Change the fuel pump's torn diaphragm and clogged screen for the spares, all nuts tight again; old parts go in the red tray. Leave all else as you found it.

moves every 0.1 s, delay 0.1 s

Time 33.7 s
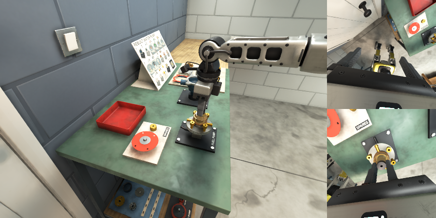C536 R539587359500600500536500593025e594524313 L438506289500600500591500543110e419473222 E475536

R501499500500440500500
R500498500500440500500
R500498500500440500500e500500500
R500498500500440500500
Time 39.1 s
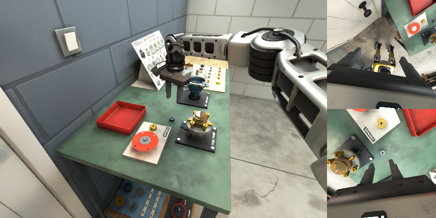C536 R515586381500600500423500564049e559526326 L438506289500600500590500543110e419473222 E475536

R532487470500486500509
R537495464499484500500
R537500463499483500506
R534504466499484500500
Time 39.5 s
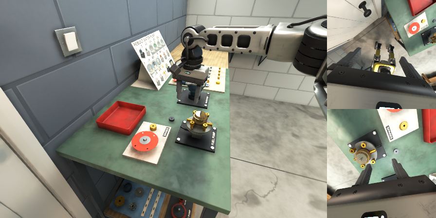C536 R529581368500600500412500547064e579521320 L438506289500600500591500543110e419473223 E475536

R528508473499487500500
R516515484500493500500e518503490
R505520494e506504497
R501521500e499506502
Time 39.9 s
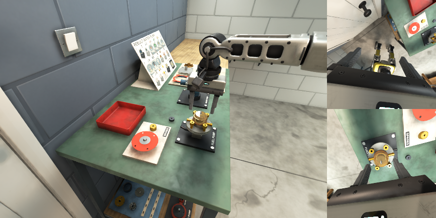C536 R538586359500600501405499532064e594524313 L438506289500600500591500543110e419473223 E475536

R500519500
R500515500
R500511500
R500506500
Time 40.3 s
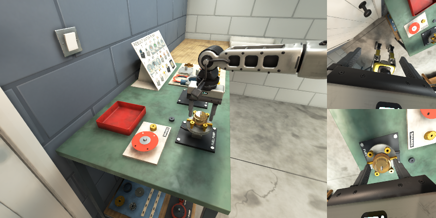C536 R539594359500600500405500533064e594526314 L438506289500600500590500543110e419473223 E475536

R500503500
hold
hold
R500500500500500500483
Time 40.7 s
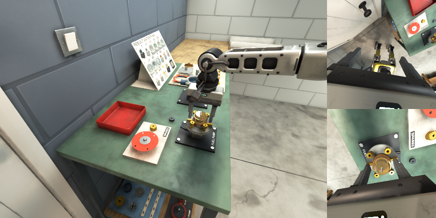C536 R539595359500600500405500533064e594527314 L438506289500600500590500543110e419473223 E475536

hold
hold
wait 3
R500492500
R500484500
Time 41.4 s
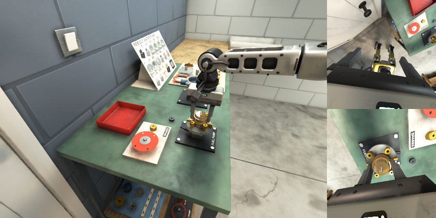C536 R539595359500600500405500533049e594527314 L438506289500600500590500543110e419473223 E475536

R500479500
R499478500
R497477500
R494477499
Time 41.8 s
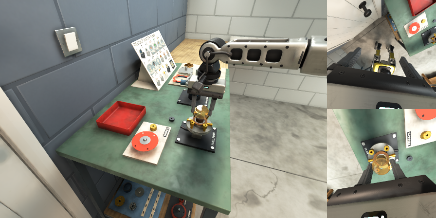C536 R539587359500600500406500533049e595524313 L438506289500600500590500543110e419473223 E475536

R482485496
R469495494
R462500493e473491513
R462501493
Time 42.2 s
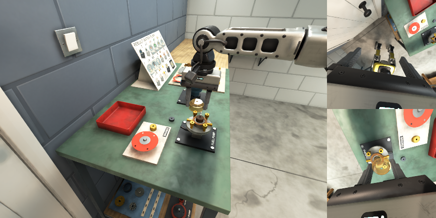C536 R531580357500600500405500533049e590522316 L438506289500600500590500543110e419473223 E475536

R462500492
R462500492
R462500492
R462500493
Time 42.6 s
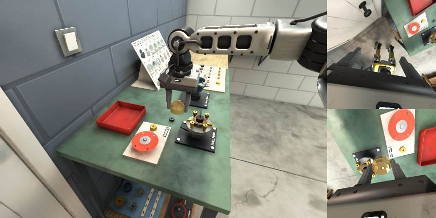C536 R516580354500600500405500533049e578519320 L438506289500600500590500543110e419473223 E475536

R462500492
R463500492e469496505
R463500493e467496504
R462499493e466499503
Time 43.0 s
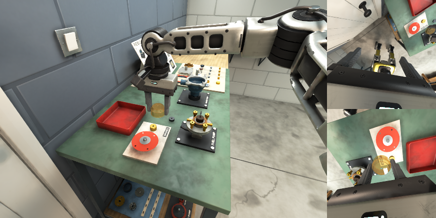C536 R498580350500600500406500533049e565518323 L438506289500600500590500543110e419473222 E475536

R462500492e466500501
R463500492e465501500
R463500493e465501498
R462500493
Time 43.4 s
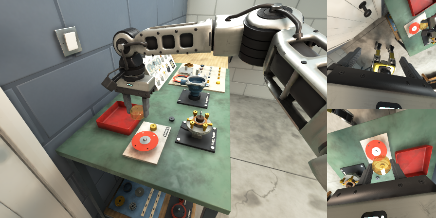C536 R482580347500600500406500533049e549517324 L438506289500600500590500543110e419473223 E475536

R462501493
R463503492
R466511493
R470521494
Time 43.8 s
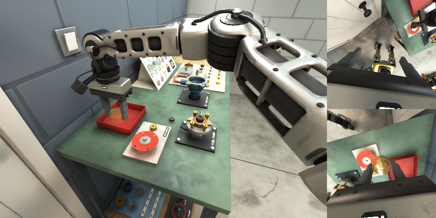C536 R465581344500600500406500533049e533519322 L438506289500600500590500543110e419473223 E475536

R480532497
R490539498
R496542500
R499542500
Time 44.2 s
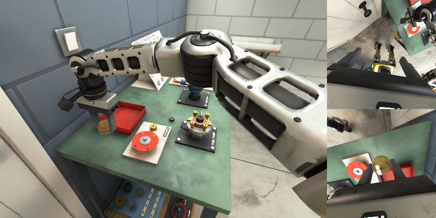C536 R456594342500600500406500533049e524527319 L438506289500600500591500543110e419473223 E475536

R500538500
R500532500
R500524500
R500516500
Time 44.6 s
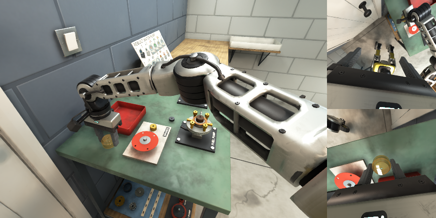C536 R455610342500600500406500533049e522536319 L438506289500600500591500543110e419473222 E475536

R501511500
R500509500
R500505501
R500502500500500500515
